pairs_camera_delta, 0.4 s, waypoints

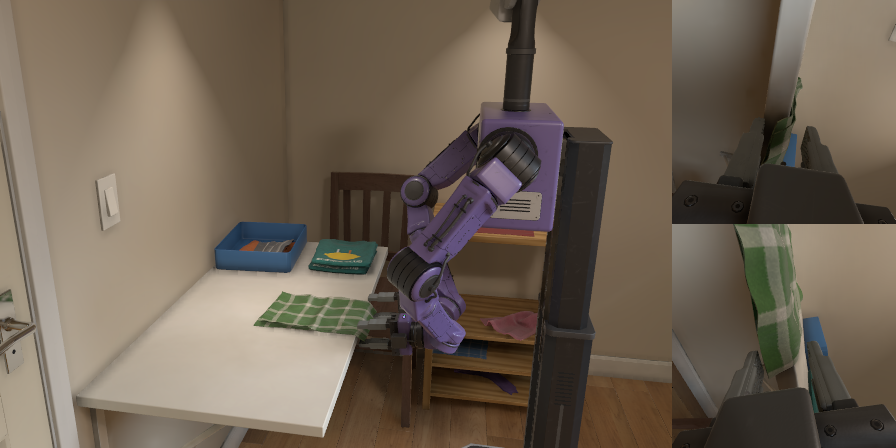R 106 234 1730, -97 3 24, -10 -95 -28, 48. L 70 280 1565, -97 3 24, -10 -95 -29, 40. Base. Camera 1526, 0 -95 -31

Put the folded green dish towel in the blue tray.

R: position x=+4 y=-6 z=-3 grip=-20 | L: position x=+0 y=-2 z=+0 grip=-13
